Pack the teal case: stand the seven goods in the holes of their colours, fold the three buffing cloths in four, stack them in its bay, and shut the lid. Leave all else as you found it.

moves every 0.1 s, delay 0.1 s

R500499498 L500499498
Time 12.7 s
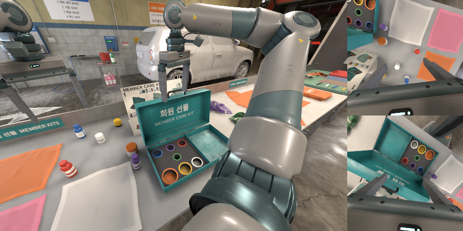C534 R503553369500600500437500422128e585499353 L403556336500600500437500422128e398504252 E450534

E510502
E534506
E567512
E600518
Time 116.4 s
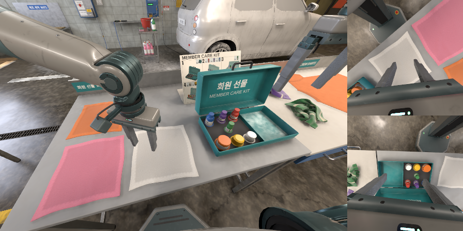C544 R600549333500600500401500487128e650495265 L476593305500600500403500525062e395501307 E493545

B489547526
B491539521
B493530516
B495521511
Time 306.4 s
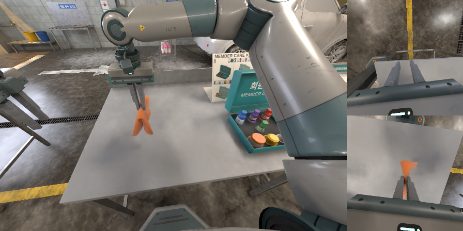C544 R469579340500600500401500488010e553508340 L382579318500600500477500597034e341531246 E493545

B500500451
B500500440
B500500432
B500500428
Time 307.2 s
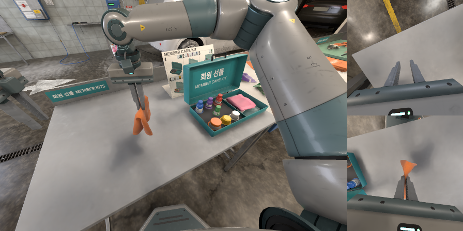C544 R469579340500600500401500488006e551508340 L382579318500600500477500597034e340531243 E493545

B500500469
B500500485
hold
hold
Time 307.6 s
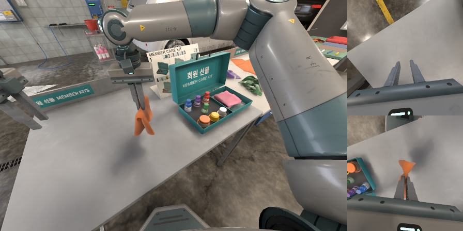C544 R468579340500600500401500488006e553508339 L382579318500600500477500597034e340531247 E493545

hold
hold
hold
hold
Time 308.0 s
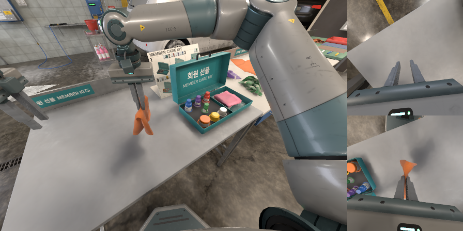C544 R469579340500600500401500488006e554508339 L382579318500600500477500597034e341531247 E493545

hold
R509498499500501500500
R520496499500503500500
R536493500500505500500
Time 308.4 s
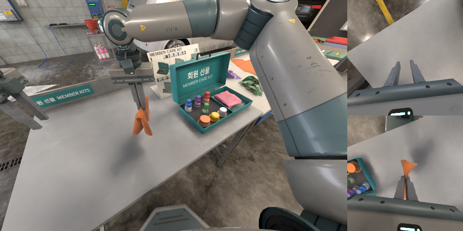C544 R470579340500600500401500488006e554508339 L382579318500600500477500597034e341531247 E493545

R547491500500506500500
R555490500500507500500e552495495
R558490500500508500500e555495493
R560491500500509500500e556496490
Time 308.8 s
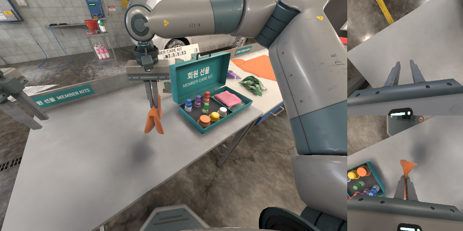C544 R484576341500600500400500495006e567506339 L382579318500600500477500597034e340531247 E493545

R560492500500510500500e556498488
R561494500500511500500e556501486
R561494500499512499500e556502484
R562495500499513499500e555503482
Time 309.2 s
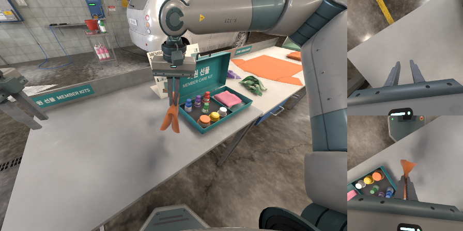C544 R504574342499600501400499506006e587505335 L382579318500600500477500597034e340531247 E493545

R561495500499513499500
R561496500500513500500
R561496501500513500500
R561497504500514500500e550511475
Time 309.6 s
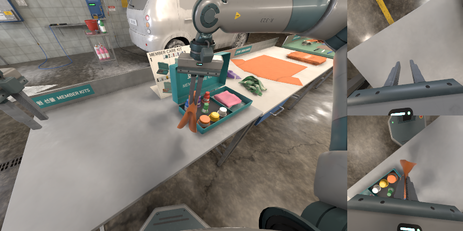C544 R526572342499600500403499523006e610508327 L382579318500600500477500597034e340531247 E493545

R560499507500515499500e547511474
R559500510500515499500e543512474
R559501513500515499500e541515474
R559501514500516499500e539516474
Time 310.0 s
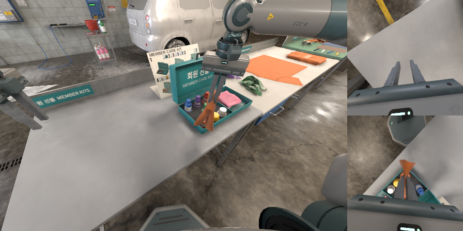C544 R543572345499600500407499537006e622510320 L382579318500600500477500597034e340531247 E493545

R559502515500516500500e536517474
R559502514500516500500e533516474
R559503515500516499500
R558502515501516499500
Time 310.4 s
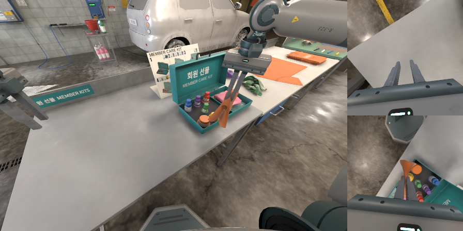C544 R562573351499600500415499553006e635516311 L382579318500600500477500597034e340531247 E493545

R558502515501516499500
R557502515501515499500
R556503515500514500500e519514480
R550504515500513500500
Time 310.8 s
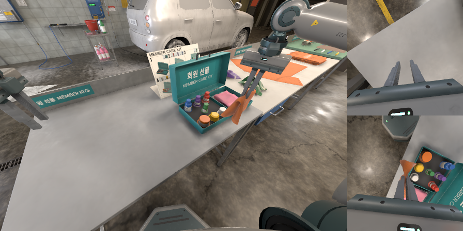C544 R581574356499600500426499567006e645522303 L382579318500600500477500597034e340531247 E493545

R545505515500511500500
R540507516500509499500
R538508516500508499500
R537508517501507499500
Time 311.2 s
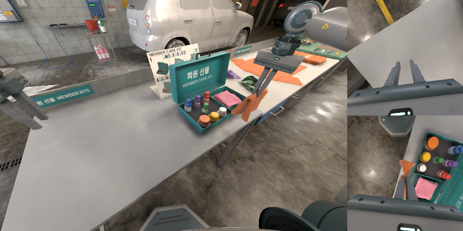C544 R597577363499600499435500576006e650527298 L382579318500600500477500597034e340531247 E493545

R537509517501507499500
R536509517501507499500
R535511517500507500500e502503498
R530515516500506500500e501504500
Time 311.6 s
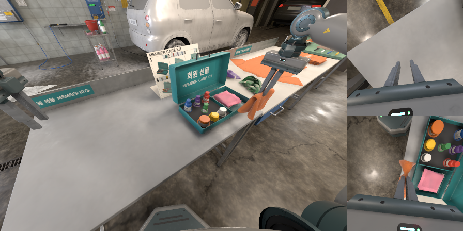C544 R609580369499600500441500581006e651530297 L382579318500600500477500597034e340531247 E493545

R523519514500505500500
R514521510501503499500
R507520507
R503513503
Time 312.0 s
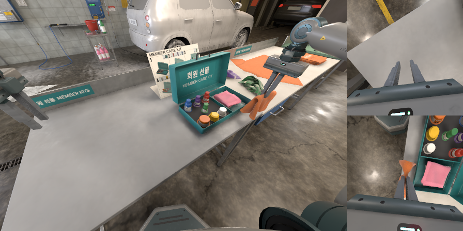C544 R615587373500600500444500583006e652532297 L382579318500600500477500597034e340531247 E493545

hold
hold
hold
hold
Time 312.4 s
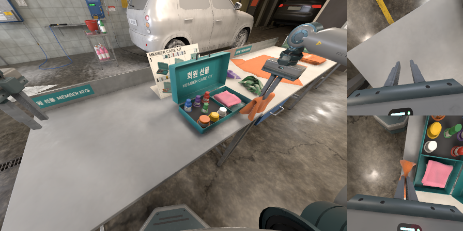C544 R615589373500600500444500583006e652532297 L382579318500600500477500597034e340531247 E493545

hold
hold
R499499499
hold
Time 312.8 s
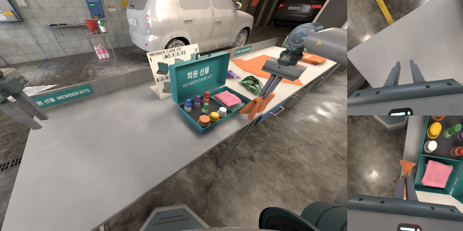C544 R615589373500600500444500583006e652532297 L382579318500600500477500597034e340531247 E493545

hold
hold
R496504504
R492509509
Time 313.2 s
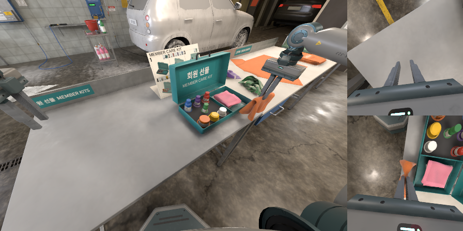C544 R615589374500600500444500583006e652532297 L382579318500600500477500597034e340531247 E493545

R488515515
R487517518500501500500
R486516519
R485513521499500500500
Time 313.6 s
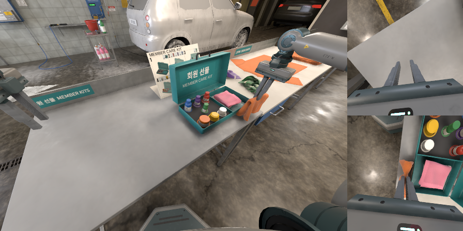C544 R611594379500600500445500583006e648533303 L382579318500600500477500597034e340531247 E493545

R484511522499500499500
R484510523499500499500
R484509523499500499500e476497529
R484508523499500499500e475496528
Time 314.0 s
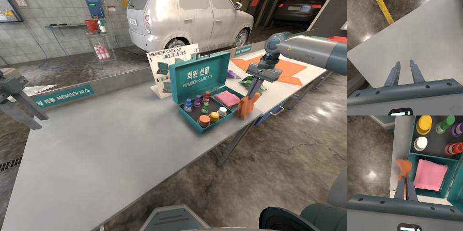C544 R606598387501600498445502583006e642532311 L382579318500600500477500597034e340531247 E493545

R484506523499500498500
R484505524499501498500
R484504524499501498500
R484504525498500499500
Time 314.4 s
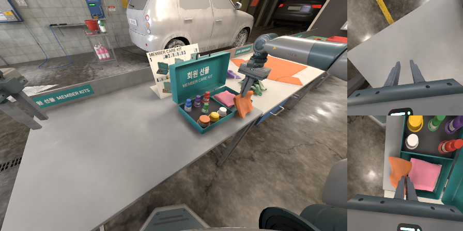C544 R601600394502600496445505583006e635531317 L382579318500600500477500597034e340531247 E493545

R484504524
R484503523499500499500
R485504522
R486504521499501499500
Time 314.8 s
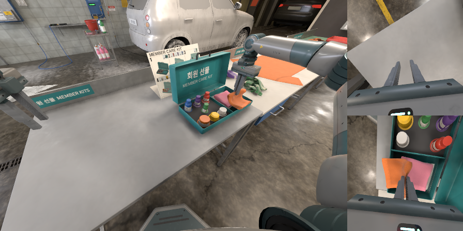C544 R595602402503600494445507583006e626532326 L382579318500600500477500597034e340531247 E493545

R486505521
R487506520499500499500
R487507519
R488509518
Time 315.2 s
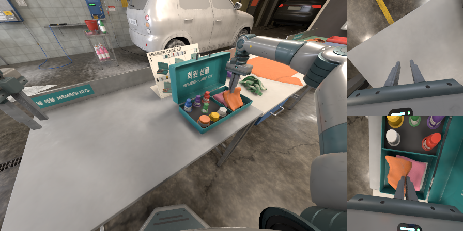C544 R591604409504600492445509583006e617533332 L382579318500600500477500597034e340531247 E493545

R489510517
R490511516
R491512514
R491512513
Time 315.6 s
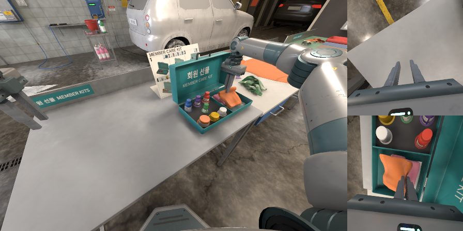C544 R587607415504600492445509583006e608536337 L382579318500600500477500597034e340531247 E493545

R492512512
R493511510501500500500
R495508507
R498504503
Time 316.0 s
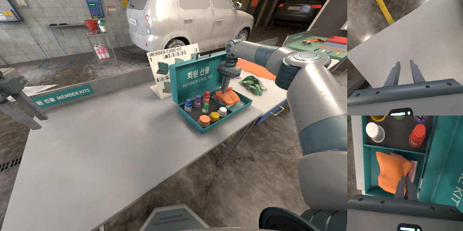C544 R584611419505600492445509583006e602539341 L382579318500600500477500597034e340531247 E493545

hold
hold
hold
hold
hold
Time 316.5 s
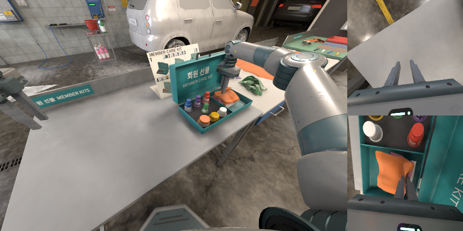C544 R584612420505600493445508583006e601540341 L382579318500600500477500597034e340531247 E493545

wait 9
R504495495
R507491490
R509487486501500500500
R510485484501500501500
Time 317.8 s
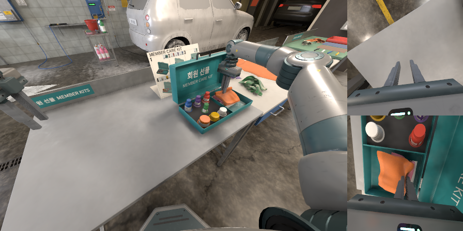C545 R585610418505600493445508583006e603539340 L382579318500600500477500597034e340531247 E493545

R510484484
R510483484
R510483484e516488488
R510482483501500501500
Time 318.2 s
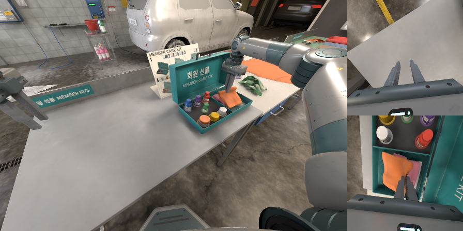C544 R588605414504600494445507583006e610536336 L382579318500600500477500597034e340531247 E493545

R511482482
R511482482501500501500
R511482482501500501500
R511481482 L500499499
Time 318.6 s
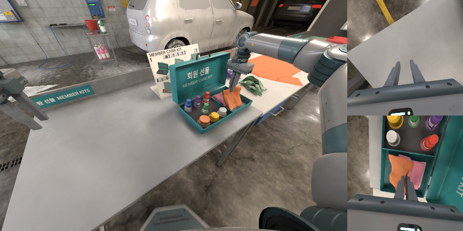C544 R592600408503600496445505583006e618532331 L382579318500600500477500597034e340531247 E493545

R511481482501500501500
R511481482501500501500
R512481481501500501500
R512481481501500501500
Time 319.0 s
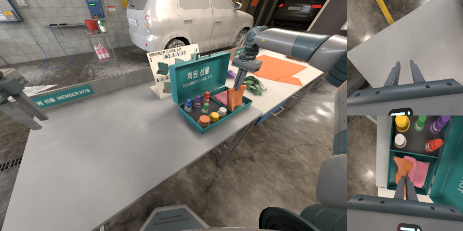C544 R595594403502600497444504583006e625529326 L382579318500600500477500597034e340531247 E493545

R512480481501501501500
R512479480501501501500
R512478480501500501500
R512479480501500501500
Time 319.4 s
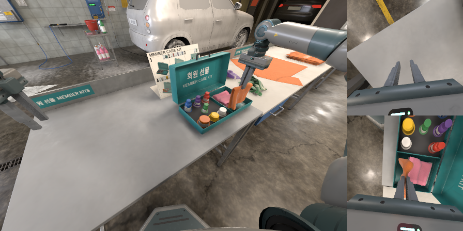C544 R600587396501600499445502583006e633527318 L382579318500600500477500597034e340531247 E493545

R511481482501500501500
R510484485501500501500
R506489490
hold
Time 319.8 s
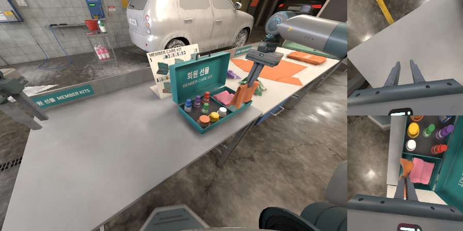C544 R603582392500600500445500583006e636526315 L382579318500600500477500597034e340531247 E493545

hold
hold
hold
hold
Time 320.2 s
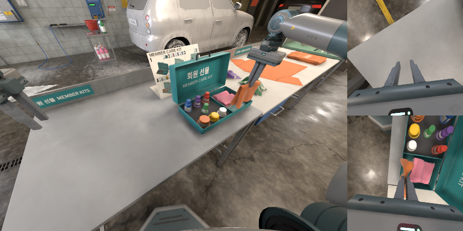C544 R603581391500600500444500583006e637526313 L382579318500600500477500597034e340531247 E493545

hold
hold
hold
hold
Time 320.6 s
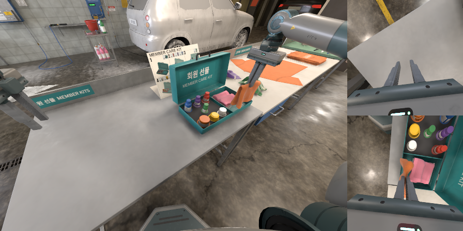C544 R603581391500600500444500583006e637526313 L382579318500600500477500597034e340531247 E493545

hold
hold
hold
hold
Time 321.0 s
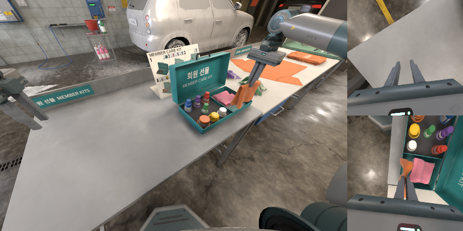C544 R603581391500600500444500583006e637525313 L382579318500600500477500597034e340531247 E493545

hold
hold
hold
hold
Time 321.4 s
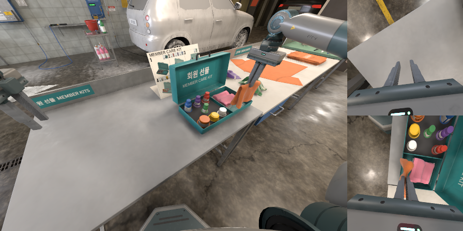C544 R603581391500600500444500583006e637525313 L382579318500600500477500597034e340531247 E493545

hold
hold
hold
hold
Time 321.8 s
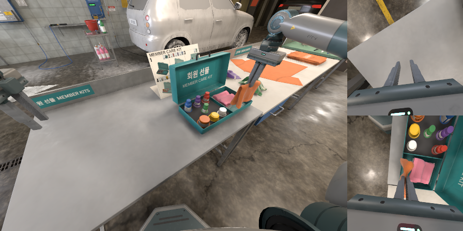C544 R603581391500600500444500583006e637526313 L382579318500600500477500597034e340531247 E493545

hold
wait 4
R499499501499500499500
R498499503497499497500
R496499504495498496500
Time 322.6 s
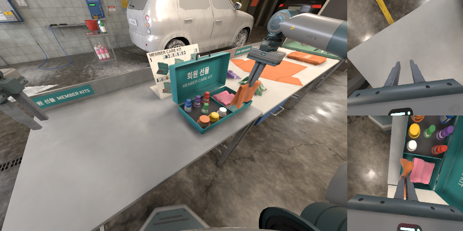C544 R603581391500600499444501583006e637525314 L382579318500600500477500597034e340531247 E493545

R495499506494497495500
R495499506494497495500
R496499506494497495500
R496498506494497495500
